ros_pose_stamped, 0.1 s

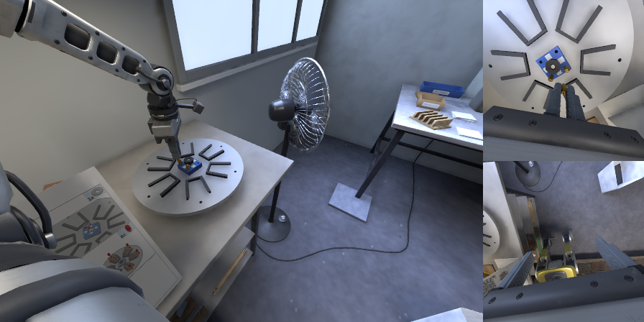R 375 -149 1286, 0 0 -100, 0 -100 0, 110. L 395 411 1020, -1 0 -100, -82 -58 1, 10. Base. Head 28 41. Camera 115 40 1351, 67 36 -65, 47 -88 0
right_pose: {position: {x: 0.3752, y: -0.1489, z: 1.2856}, orientation: {x: -1.000, y: 0.000, z: -0.001, w: 0.000}}
right_gripper: {position: 0.1100}
left_pose: {position: {x: 0.3954, y: 0.4107, z: 1.0201}, orientation: {x: 0.888, y: -0.461, z: -0.005, w: 0.002}}
left_gripper: {position: 0.0104}
base: {forward: 0.0000, left: 0.0000, turn_left: 0.000}
head: {pan: 0.490, tilt: 0.708}

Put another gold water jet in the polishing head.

right_pose: {position: {x: 0.3753, y: -0.1490, z: 1.2857}, orientation: {x: -1.000, y: 0.000, z: 0.000, w: 0.000}}
left_pose: {position: {x: 0.4347, y: 0.3905, z: 1.0095}, orientation: {x: 0.888, y: -0.460, z: -0.001, w: 0.000}}
left_gripper: {position: 0.0000}
base: {forward: 0.0001, left: -0.0001, turn_left: -0.001}
head: {pan: 0.489, tilt: 0.707}
